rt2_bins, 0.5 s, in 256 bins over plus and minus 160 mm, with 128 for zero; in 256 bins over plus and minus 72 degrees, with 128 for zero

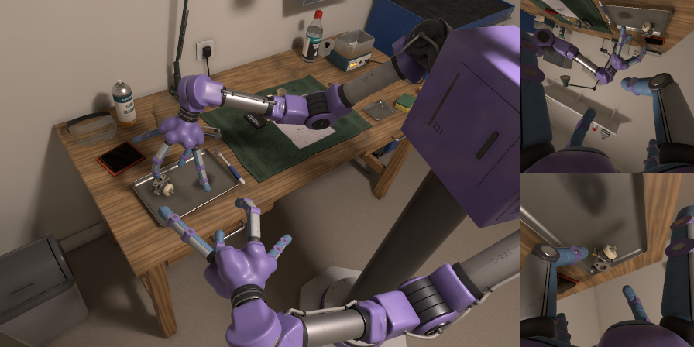R 734 -364 109, 38 20 -90, 66 62 42, 100, tips 0 -60 179, 140 0 163, 0 60 179, -146 0 157. L 647 14 329, -9 -98 -19, 46 13 -88, 76, tips 0 48 179, 145 0 159, 0 -48 179, -146 0 157. Camera 782 438 993, -27 -61 -75, -95 30 10

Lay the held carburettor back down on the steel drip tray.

0 118 122 179 128 128 128 123 128 128 128 128 128 128 128 128 128 128 128 128 128 128 128 128 128 128 156 128 128 128 128 128 128 128 128 128 128 128 128
